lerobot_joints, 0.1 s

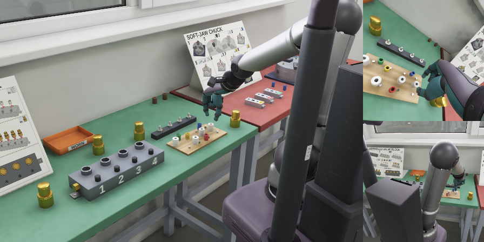R joints -107 -15 -111 119 -14 19 -4, 488 -36 70, 0 0 -100, 99 11 0, 18, tips 15 24 124, 15 70 126, 6 44 74, -10 40 66, -21 39 60. Torso joints 478. Base. Camera -491 683 644, 77 -47 -44, -51 -86 2
{"j1.pos": -106.7, "j2.pos": -14.9, "j3.pos": -111.0, "j4.pos": 119.4, "j5.pos": -13.9, "j6.pos": 19.2, "j7.pos": -4.1, "grip.pos": 18, "thumb_x.pos": 14.8, "thumb_y.pos": 24.1, "thumb_z.pos": 124.3, "index_x.pos": 15.0, "index_y.pos": 69.9, "index_z.pos": 125.7, "middle_x.pos": 6.3, "middle_y.pos": 43.6, "middle_z.pos": 74.3, "ring_x.pos": -9.7, "ring_y.pos": 40.3, "ring_z.pos": 65.9, "little_x.pos": -21.1, "little_y.pos": 39.3, "little_z.pos": 59.7, "t1.pos": 477.9, "forward.pos": 0.0, "left.pos": 0.0, "turn_left.pos": 0.0}

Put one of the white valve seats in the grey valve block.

{"j1.pos": -108.5, "j2.pos": -15.3, "j3.pos": -112.7, "j4.pos": 119.9, "j5.pos": -14.9, "j6.pos": 18.2, "j7.pos": -3.2, "grip.pos": 18, "thumb_x.pos": 14.9, "thumb_y.pos": 24.0, "thumb_z.pos": 124.3, "index_x.pos": 14.8, "index_y.pos": 69.6, "index_z.pos": 125.6, "middle_x.pos": 6.1, "middle_y.pos": 43.8, "middle_z.pos": 73.8, "ring_x.pos": -9.8, "ring_y.pos": 40.2, "ring_z.pos": 65.8, "little_x.pos": -21.6, "little_y.pos": 39.4, "little_z.pos": 59.1, "t1.pos": 477.8, "forward.pos": 0.0, "left.pos": 0.1, "turn_left.pos": 0.0}
